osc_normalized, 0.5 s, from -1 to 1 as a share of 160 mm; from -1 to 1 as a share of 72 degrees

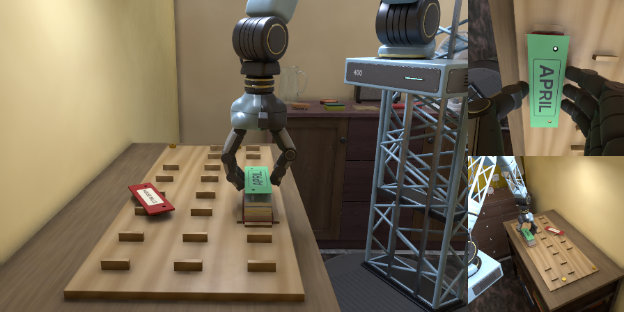R 636 178 88, 0 0 -100, 89 -45 1, 52, tips 0 -39 176, 30 36 178, 0 36 178, -30 37 178. Base. Camera 1015 879 367, -40 -87 -28, -91 42 0

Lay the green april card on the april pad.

[0.000, -0.004, -0.053, 0.000, 0.000, 0.000, 0.34, 0.000, 0.000, 0.000, 0.000, 0.000, 0.000, 0.000, 0.000, 0.000, 0.000, 0.000, 0.000, 0.000, 0.000, 0.000]
